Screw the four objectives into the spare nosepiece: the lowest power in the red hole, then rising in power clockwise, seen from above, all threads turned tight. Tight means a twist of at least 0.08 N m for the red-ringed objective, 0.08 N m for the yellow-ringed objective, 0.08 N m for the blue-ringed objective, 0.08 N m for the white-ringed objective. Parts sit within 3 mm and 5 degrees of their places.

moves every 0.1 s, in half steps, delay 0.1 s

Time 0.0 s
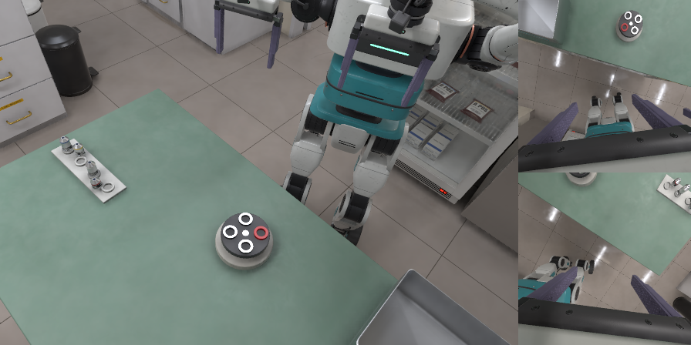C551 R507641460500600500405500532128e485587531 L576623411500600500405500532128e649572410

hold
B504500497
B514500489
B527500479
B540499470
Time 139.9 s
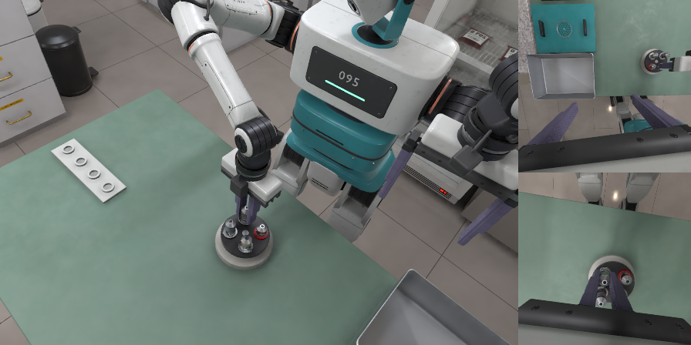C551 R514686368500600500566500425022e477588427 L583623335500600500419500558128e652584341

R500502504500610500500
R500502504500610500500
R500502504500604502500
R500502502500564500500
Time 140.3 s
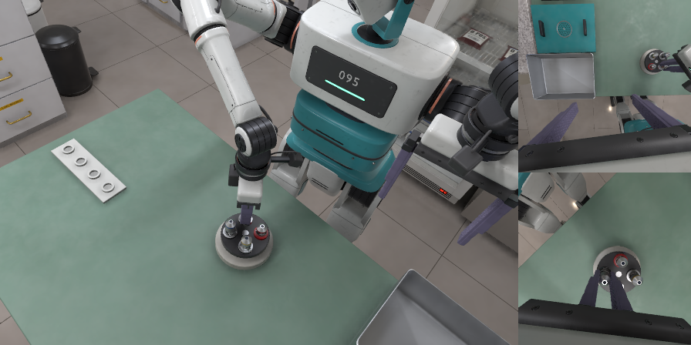C551 R514686369500600500486500401022e482582426 L583623335500600500419500558128e653584341

R500502502500522500500
hold
hold
R500502502500498500514
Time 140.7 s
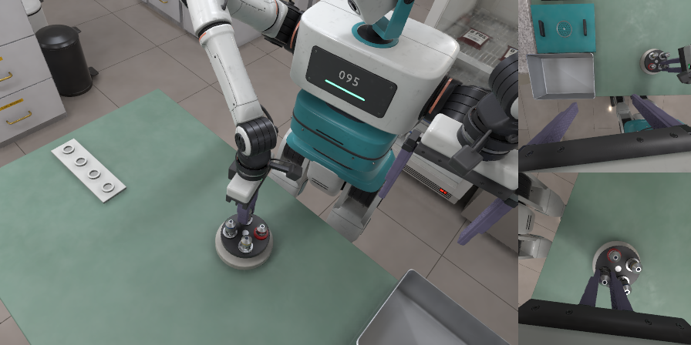C551 R514686369500600500458500409022e484580426 L583623335500600500419500558128e653584341

hold
hold
hold
R500500500500496500500
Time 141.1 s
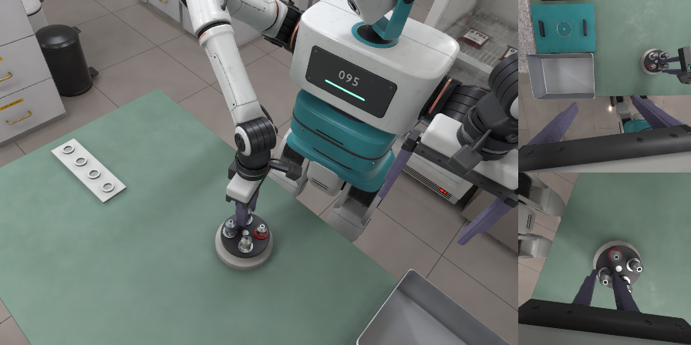C551 R513687369500600500458500409036e484580426 L583623335500600500419500558128e653584341

R500498500500484500500
R500496500500466500500
R500498500500436500500
R500500500500408500500
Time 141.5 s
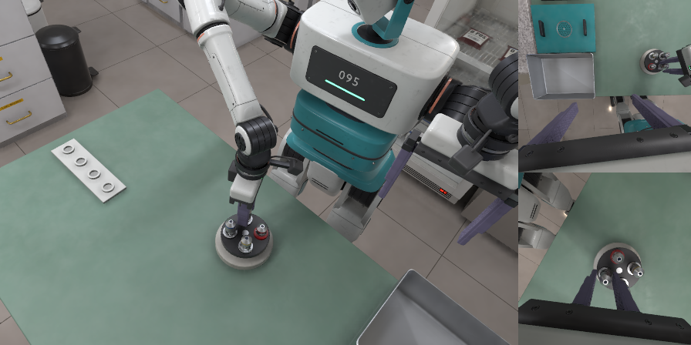C551 R513686369500600500477500403036e483581426 L583623335500600500419500558128e653584341

R500500498500396500500
R500500498500396500500e484522500
R500500500500396500500
R500500500500394500500
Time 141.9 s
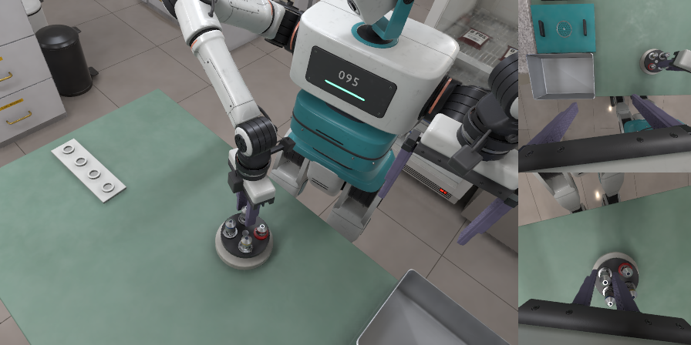C551 R514686369500600500553500415036e478586427 L583623335500600500419500558128e653584341

R500500500500394500500
R500500500500396500500
R500500500500396500500
R500500500500396500500e490514502
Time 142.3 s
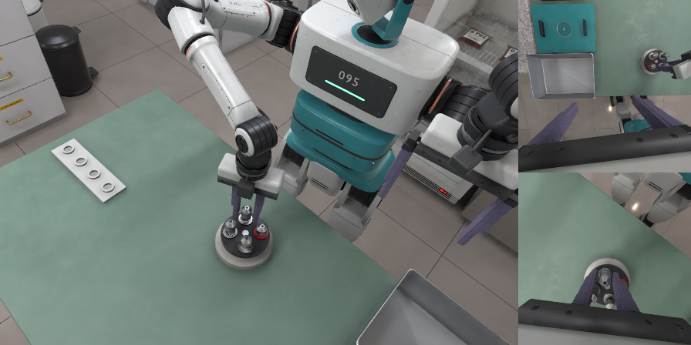C551 R514686369500600500598500480036e474592427 L583623335500600500419500558128e653584341

R500500500500396500500
R500500500500394500500
R500502500500394500500
R500502500500396500500
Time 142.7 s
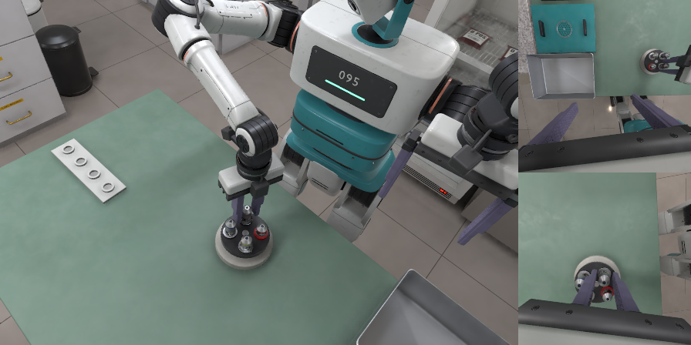C551 R513686369500600500581500558036e472596427 L583623335500600500419500558128e653584341

R500500500500396500500e494514500
R500500500500394500500
R500500500502394500500
R500500500502396500500
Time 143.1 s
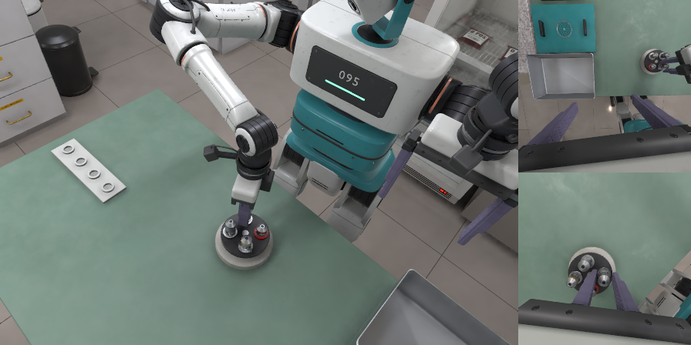C551 R514686369500600500514500599036e470600427 L583623335500600500419500558128e653584341

R500500500500396500500e496512500
R500500500500396500500
R500500500500394500500
R500500500500394500500e498512498
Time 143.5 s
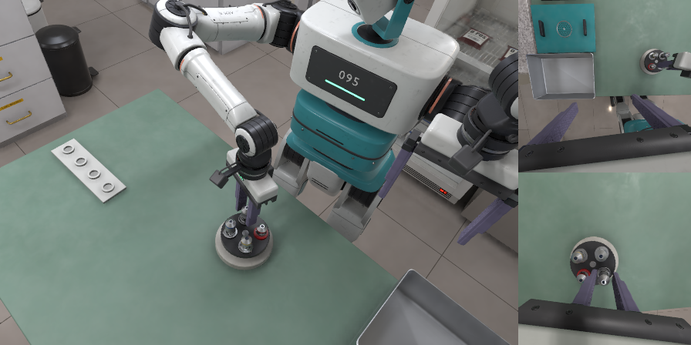C551 R513686369500600500438500578036e469604427 L583623335500600500419500558128e653584341

R500500500500396500500
R500500500500404500500
R500500500500440500500
hold
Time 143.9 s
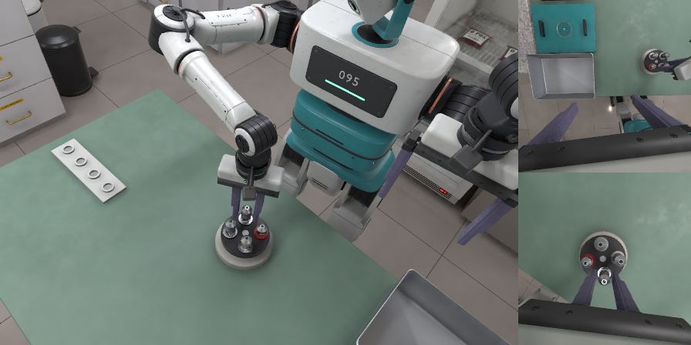C551 R513686369500600500401500516036e468607428 L583623335500600500419500558128e653584341

hold
R500500500500500500500
hold
hold
R500500500500500500464
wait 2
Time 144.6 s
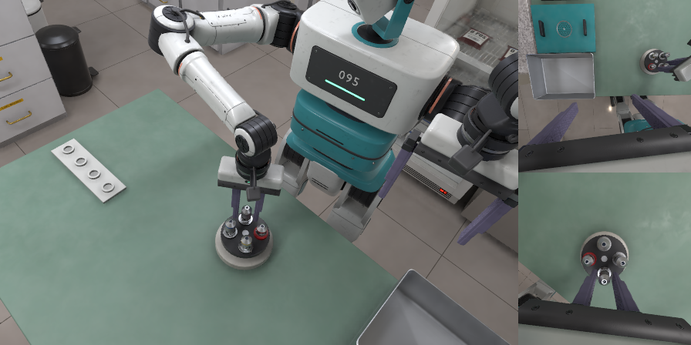C551 R513686369500600500401500512036e468607428 L583623335500600500419500558128e653584341

hold
hold
hold
R498500500500508502500
R498500500500546502500e504490498
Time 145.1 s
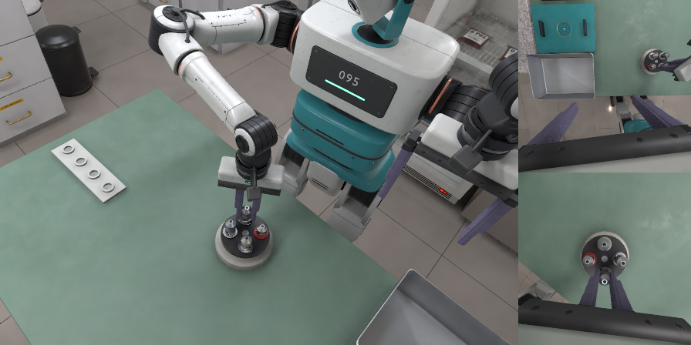C551 R514686369500600500401500512022e468607428 L583623335500600500419500558128e653584341

R498500500500588500500
R498500500500606500500e506484498
R498500500500608500500
R498500500500608500500
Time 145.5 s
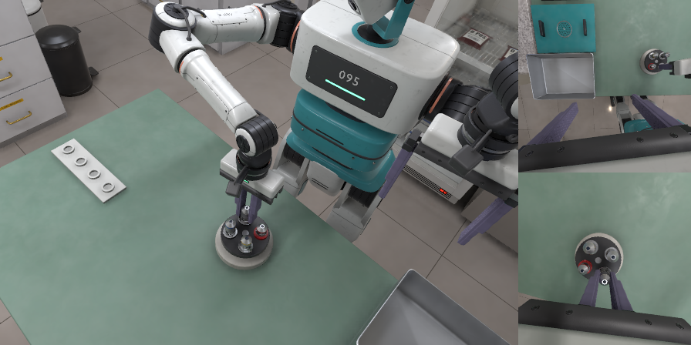C551 R514686369500600500422500563022e468605427 L583623335500600500419500558128e653584341

R498500502500610500500e506482500
R498500502500610500500
R498500502500610500500
R498500502500610500500
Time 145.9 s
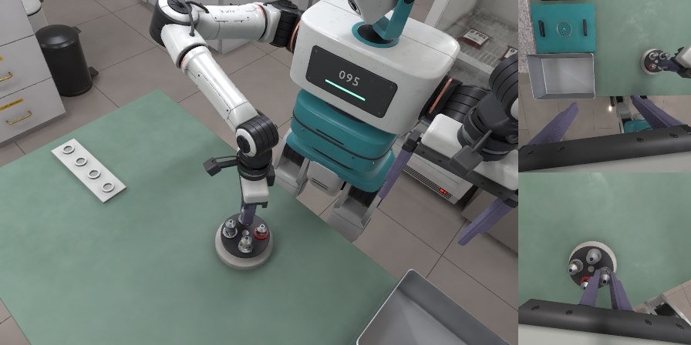C551 R514686369500600500494500600022e470601427 L583623335500600500419500558128e653584341

R498500502500608500500e506482502
R498500504500608500500
R498500504500610500500e508478502
R498500504500610500500
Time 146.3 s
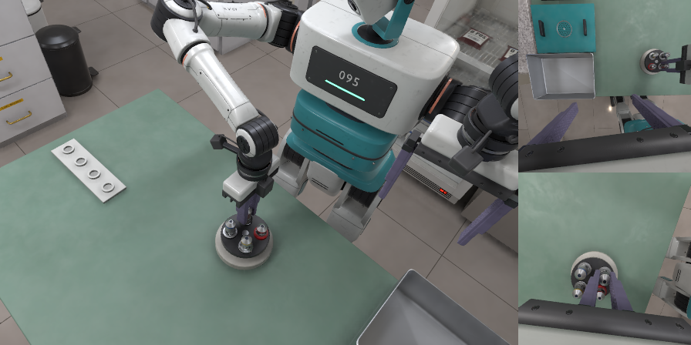C551 R514686368500600500570500571022e471598427 L583623335500600500419500558128e653584341

R498500504500610500500
R498500504500608500500e512474502
R498500504500608500500
R500500504500610500500
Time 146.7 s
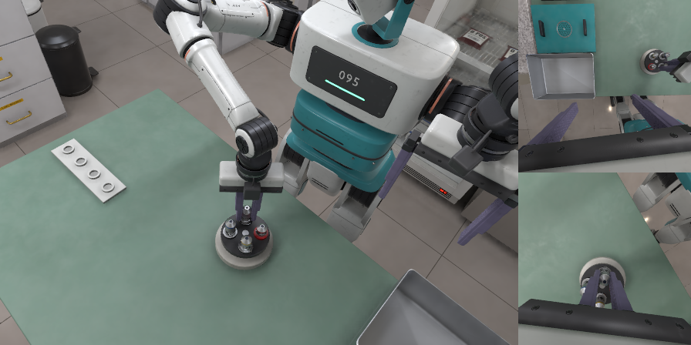C551 R514686368500600500600500496022e474593427 L583623335500600500419500558128e653584341

R500500504500610500500
R500500504500608500500
R500500504500608500500
R500500504500610502500e524468498
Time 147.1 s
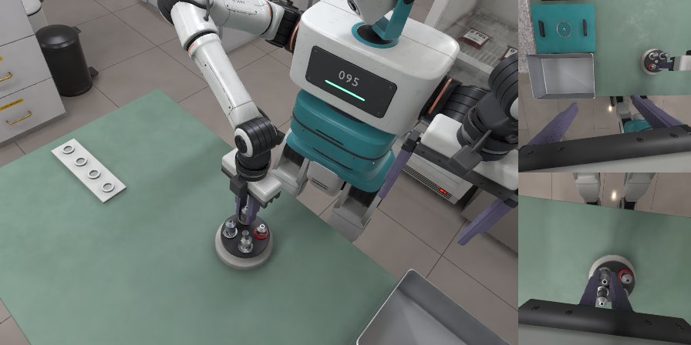C551 R513686368500600500564500423022e476589427 L583623335500600500419500558128e652584341

R500500504500610502500
R500500504500608500500
R500500502500600500500
R500500502500562502500
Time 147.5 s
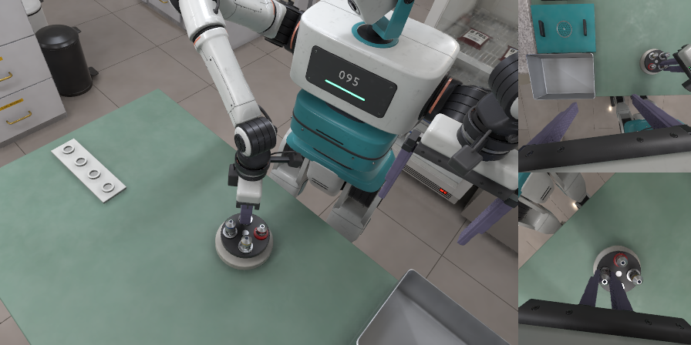C551 R513686369500600500485500401022e481583426 L583623335500600500419500558128e653584341

R500500502500522502500
hold
hold
R500500502500498500514
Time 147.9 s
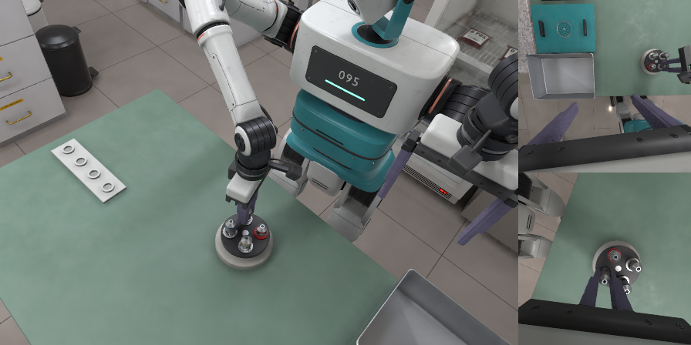C551 R513686369500600500458500409022e483580426 L583623335500600500419500558128e653584341

hold
hold
hold
R500500500500492500500
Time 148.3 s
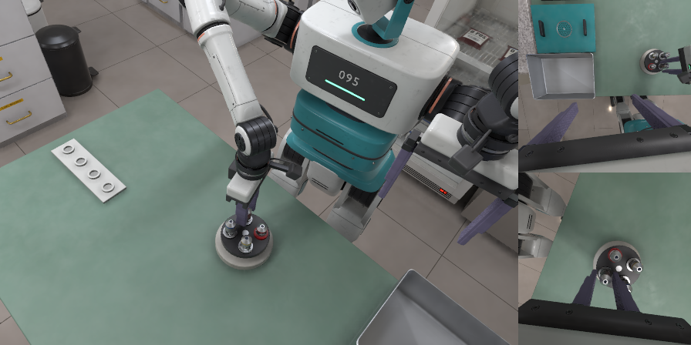C551 R513686369500600500458500409036e483581426 L583623335500600500419500558128e653584341

R500500500500454500500
R500500500500412500500
R500500498500394500500
R500500498500392500500e482522500
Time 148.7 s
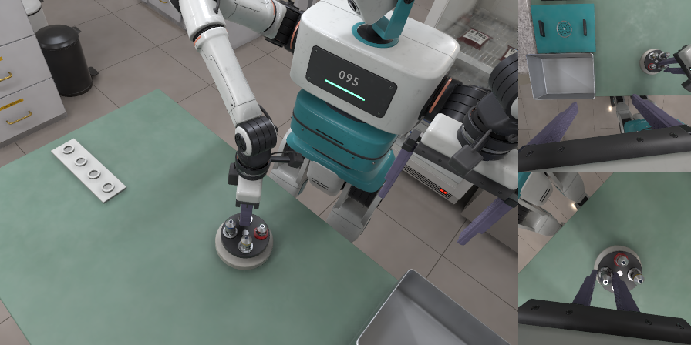C551 R513686369500600500503500400036e480583426 L583623335500600500419500558128e653584341

R500500500500392500500
R500500500500394500500
R500500500500394500500
R500500500500392500500
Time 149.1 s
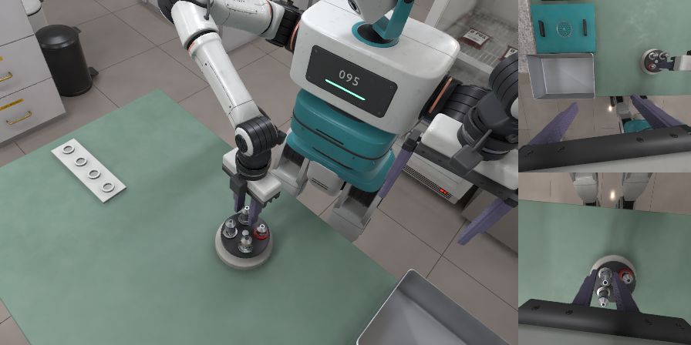C551 R513686369500600500576500435036e476589427 L583623335500600500419500558128e653584341

R500500500500392500500
R500500500500392500500e490518502
R502500500500392500500
R500500500500392500500
